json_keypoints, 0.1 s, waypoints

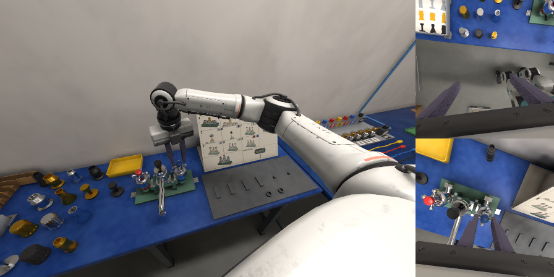R 509 -121 161, 0 0 -100, -7 -100 0, 33. L 320 360 312, 0 0 -100, 0 -100 0, 128. Base. Head -30 40. Camera 144 -42 571, 66 -38 -64, -50 -87 0
{"right": {"points": [509.2, -120.5, 280.8, 511.0, -94.3, 160.7, 507.2, -146.9, 160.8]}, "left": {"points": [319.5, 359.7, 431.5, 319.7, 285.6, 311.5, 319.5, 433.6, 311.5]}, "base": [0.0, 0.0, 0.000], "head": [-0.521, 0.699]}

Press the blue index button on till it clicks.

{"right": {"points": [509.1, -120.6, 286.8, 511.0, -94.3, 166.8, 507.2, -146.9, 166.8]}, "left": {"points": [319.5, 359.6, 431.7, 319.7, 285.6, 311.7, 319.4, 433.6, 311.7]}, "base": [-0.2, 0.0, 0.000], "head": [-0.519, 0.699]}
